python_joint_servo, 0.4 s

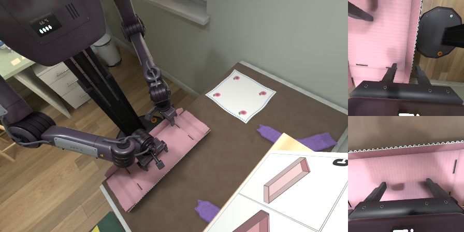R joints 23 10 -46 66 -59 -63 98, 415 -41 27, 1 0 -100, 0 -100 0, 109. L joints -20 9 -20 101 -4 -78 -63, 315 130 42, 2 0 -100, -100 -1 -2, 50. Torso joints 872. Base. Camera 701 -61 736, -46 28 -84, 68 72 -14
right.servo_j([0.394, 0.173, -0.800, 1.153, -1.024, -1.106, 1.702])
right.gripper.move(0.109)
left.servo_j([-0.342, 0.159, -0.356, 1.763, -0.072, -1.369, -1.099])
left.gripper.move(0.050)
torso.move(0.872)
base.move(0.000, 0.000, 0.000)

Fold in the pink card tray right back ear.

right.servo_j([0.396, 0.174, -0.815, 1.135, -1.001, -1.089, 1.687])
right.gripper.move(0.110)
left.servo_j([-0.393, 0.080, -0.108, 1.776, -0.188, -1.372, -1.241])
